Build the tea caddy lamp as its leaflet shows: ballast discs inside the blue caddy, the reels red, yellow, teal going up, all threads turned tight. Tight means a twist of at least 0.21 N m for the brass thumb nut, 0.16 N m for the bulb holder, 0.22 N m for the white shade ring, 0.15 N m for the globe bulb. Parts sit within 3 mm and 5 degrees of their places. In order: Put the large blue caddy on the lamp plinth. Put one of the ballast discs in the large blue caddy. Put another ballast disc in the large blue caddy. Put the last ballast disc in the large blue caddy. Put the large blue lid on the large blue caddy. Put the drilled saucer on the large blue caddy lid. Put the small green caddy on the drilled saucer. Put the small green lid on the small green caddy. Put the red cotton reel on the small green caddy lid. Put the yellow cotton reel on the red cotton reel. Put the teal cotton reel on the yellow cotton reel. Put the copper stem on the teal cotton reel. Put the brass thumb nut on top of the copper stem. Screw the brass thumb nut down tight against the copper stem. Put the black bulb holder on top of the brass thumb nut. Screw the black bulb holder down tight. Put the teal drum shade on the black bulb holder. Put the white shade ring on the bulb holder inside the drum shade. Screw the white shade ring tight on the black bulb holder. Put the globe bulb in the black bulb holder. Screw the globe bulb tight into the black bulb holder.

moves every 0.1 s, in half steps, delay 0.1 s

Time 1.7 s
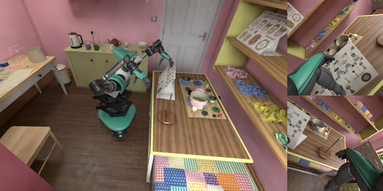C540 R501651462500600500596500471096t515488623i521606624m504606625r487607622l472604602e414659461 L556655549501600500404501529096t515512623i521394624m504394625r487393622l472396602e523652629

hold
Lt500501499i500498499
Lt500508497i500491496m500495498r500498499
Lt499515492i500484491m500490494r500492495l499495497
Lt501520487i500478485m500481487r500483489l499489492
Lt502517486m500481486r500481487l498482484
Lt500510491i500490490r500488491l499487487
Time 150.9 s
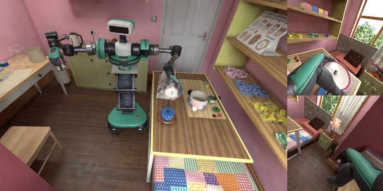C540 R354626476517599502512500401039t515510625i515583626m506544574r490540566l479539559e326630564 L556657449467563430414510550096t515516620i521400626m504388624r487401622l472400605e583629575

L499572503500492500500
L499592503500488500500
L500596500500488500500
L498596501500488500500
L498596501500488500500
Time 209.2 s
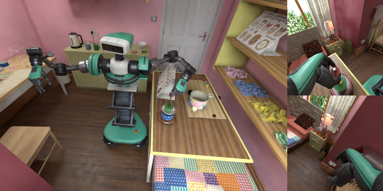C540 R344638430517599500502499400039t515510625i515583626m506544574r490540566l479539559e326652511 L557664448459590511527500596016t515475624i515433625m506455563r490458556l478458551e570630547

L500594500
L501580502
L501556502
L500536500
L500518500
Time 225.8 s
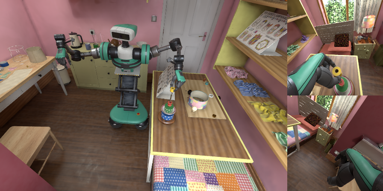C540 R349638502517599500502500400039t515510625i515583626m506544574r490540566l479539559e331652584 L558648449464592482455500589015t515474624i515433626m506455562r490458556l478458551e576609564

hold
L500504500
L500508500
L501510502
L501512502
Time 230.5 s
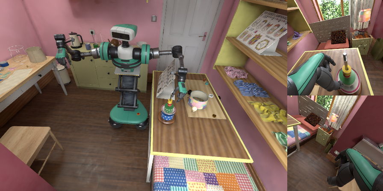C540 R349638502517599500502499400039t515510625i515583626m506544574r490540566l479539559e331652583 L570675453463592485463500593037t515489624i515418625m506456574r490460566l479461559e584628568

L557502525500470500500e500638512
L561504528502468499500
L561506532502462499500
L500500500500500500500
hold
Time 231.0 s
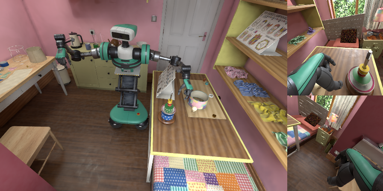C540 R348638502517599500502499400039t515510625i515583626m506544574r490540566l479539559e331652583 L581674458466591478448501585037t515489624i515418625m506456574r490460566l479461559e585653572

hold
hold
hold
L503500501500500500500
Le502492504
hold
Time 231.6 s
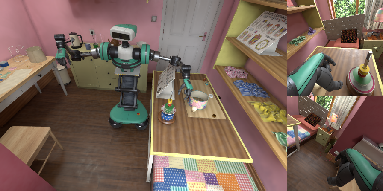C540 R348638502517599500502499400039t515510625i515583626m506544574r490540566l479539559e331652583 L582673458467592478447502585037t515489624i515418625m506456574r490460566l479461559e585653572

L502504499e503482505
Le502484504
hold
hold
hold
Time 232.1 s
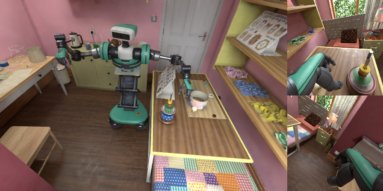C540 R349638502517599500502499400039t515510625i515583626m506544574r490540566l479539559e331652583 L582673458466591478447501585037t515489624i515418625m506456574r490460566l479461559e586650573

hold
hold
L502502499501498502500
L505508497503496501500
L510512497504494503500
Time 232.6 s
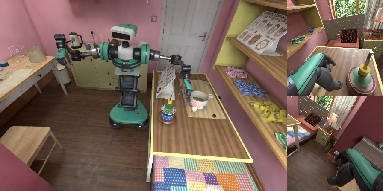C540 R349638502517599500502499400039t515510625i515583626m506544574r490540566l479539559e331652583 L582673458466591478447501585037t515489624i515418625m506456574r490460566l479461559e586650573

L511516496505490502500e499496498
L516520496506488503500e499496494
L523522496506484503500e500488491
L533526498506480503500e500484496
L541528500508478502500e497480495
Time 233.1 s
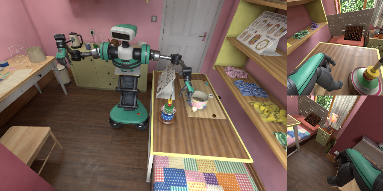C540 R349638502517599500502499400039t515510625i515583626m506544574r490540566l479539559e331652583 L586678457466592479439495579037t515489624i515418625m506456574r490460566l479461559e586647571

L551530506508474502500e500478496
L563530511507470501500e499478498
L574528519507466501500e500474500
Re500502500 L586530528509462500500e500472504
Re499500498 L600526536508458498500e500470509
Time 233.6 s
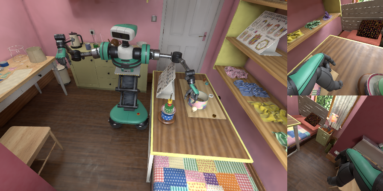C540 R349638502517599500502500400039t515510625i515583626m506544574r490540566l479539559e331652583 L602686459469592477421489561037t515489624i515418625m506456574r490460566l479461559e586642571

Re499500498 L614522549504454495500e501472513
L624520564504452495500e501472518
L632514578502450495500e502474524
L637516596502446495500e501480527
L640508610499444494500e501478531
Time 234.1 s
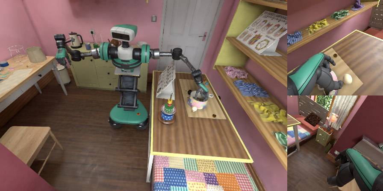C540 R349638502517599500502500400039t515510625i515583626m506544574r490540566l479539559e331652583 L631691474482594470404489524037t515489624i515418625m506456574r490460566l479461559e586635574

L637510625501444493500e500484534
L634506636498444492500e501488538
L627508647498444492500e499492539
L617508659498446492500e501494538
L604512664498446492500e499498539
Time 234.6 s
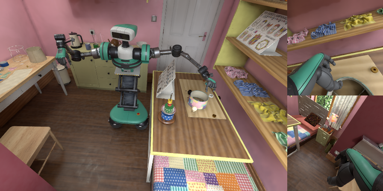C540 R349638502517599500502499400039t515510625i515583626m506544574r490540566l479539559e331652583 L665693507503594465403495477037t515489624i515418625m506456574r490460566l479461559e586631583

L592514666496448493500e496502543
L578516662496452493500e497506540
L564518659497456495500e497506536
L551520650499460494500e496508534
L538520639500464496500e497510531
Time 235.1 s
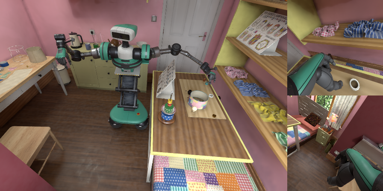C540 R349638502517599500502499400039t515510625i515583626m506544574r490540566l479539559e331652583 L686698547522592467420498440037t515489624i515418625m506456574r490460566l479461559e585631593

L527520624500468496500e498512529
L519518608500472496500e497508524
L512518589501476497500e496510518
L507514571499482498500
L506512552499486498500
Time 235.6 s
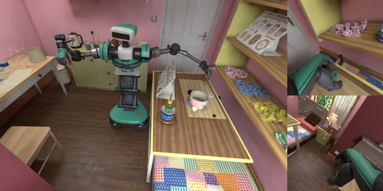C540 R349638502517599500502499400039t515510625i515583626m506544574r490540566l479539559e331652583 L692702576533590473437500422037t515489624i515418625m506456574r490460566l479461559e584634600

L502508533
L501504513502496499500
L500500504
hold
hold
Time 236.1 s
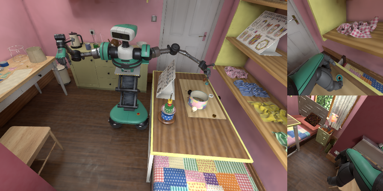C540 R349638502517599500502499400039t515510625i515583626m506544574r490540566l479539559e331652583 L692704581535590475441500419037t515489624i515418625m506456574r490460566l479461559e584634602

L500512500495500496500t500499500i500501500
L499526503491500487500t500498500i500502500
L497544504486500483500t500493500i500507500m500500498r500499499l500500499
L496554502486500483500t500499500i500501500m499500500r499500500l500500501
L497552499488500486500t500494499i500506499m500500499r500500499l500500499
